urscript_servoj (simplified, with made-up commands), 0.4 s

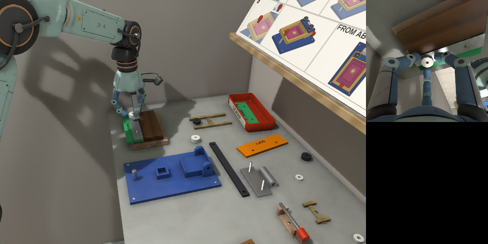R joints -29 10 92 -7 66 -171, 439 213 49, 0 0 -100, -93 -38 0, 35, tips 0 -25 147, 22 13 146, -22 13 147. Torso joints 54. Base. Camera 145 -558 523, 45 72 -53, 85 -53 0
servoj([-0.4991, 0.1707, 1.6060, -0.1281, 1.1552, -2.9922])
rq_move(192)
set_thumb([0.000, -0.025, 0.147])
set_index([0.022, 0.013, 0.146])
set_middle([-0.022, 0.013, 0.147])
set_torso([0.054])
set_base([0.000, 0.000, 0.0000])

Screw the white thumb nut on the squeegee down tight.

servoj([-0.4967, 0.1705, 1.6060, -0.1276, 1.1552, -2.9813])
rq_move(214)
set_thumb([0.000, -0.017, 0.147])
set_index([0.017, 0.010, 0.146])
set_middle([-0.016, 0.009, 0.147])
